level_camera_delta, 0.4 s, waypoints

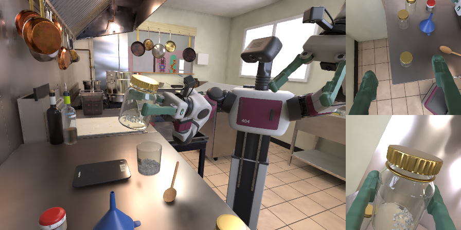R -78 81 451, -78 -17 -60, -55 -26 79, 76. L 252 31 373, -58 79 -18, -44 -12 89, 90. Camera 456, 1 24 97, 100 -4 0

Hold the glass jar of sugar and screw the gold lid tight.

R632521442505466513484 L500500501500500500501
